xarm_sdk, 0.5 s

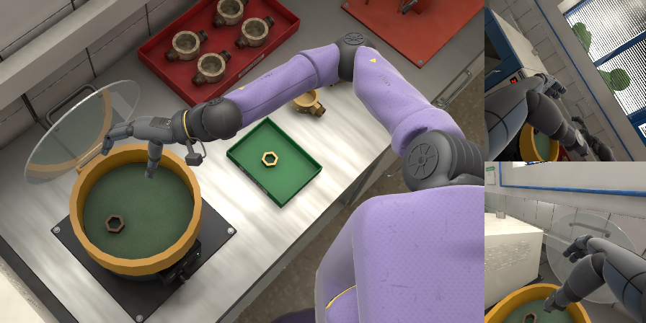R 540 -352 374, 48 36 -80, 85 -42 32, 76, tips 16 -6 105, 26 86 106, 7 86 106. L 413 51 496, -3 -98 17, -100 4 8, 83, tips 17 11 104, 26 -92 107, 7 -92 107. Camera 394 113 1408, -6 -41 -91, -100 1 6
right.set_servo_cartesian([540.2, -352.5, 373.9, 157.9, -30.3, 75.1])
right.set_gripper_position(786)
right.move_thumb(16.4, -6.0, 105.5)
right.move_index(26.3, 86.0, 106.4)
right.move_middle(7.2, 86.0, 106.4)
left.set_servo_cartesian([412.7, 50.6, 495.8, 24.0, -79.1, 64.0])
left.set_gripper_position(850)
left.move_thumb(16.7, 10.8, 104.2)
left.move_index(26.3, -91.7, 106.6)
left.move_middle(7.2, -91.7, 106.6)

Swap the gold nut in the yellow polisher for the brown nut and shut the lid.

right.set_servo_cartesian([562.1, -389.1, 471.4, 150.9, -21.7, 72.7])
right.set_gripper_position(850)
right.move_thumb(16.4, -11.0, 104.5)
right.move_index(26.3, 92.0, 106.4)
right.move_middle(7.2, 92.0, 106.4)
left.set_servo_cartesian([412.8, 50.9, 495.6, 23.8, -79.0, 64.2])
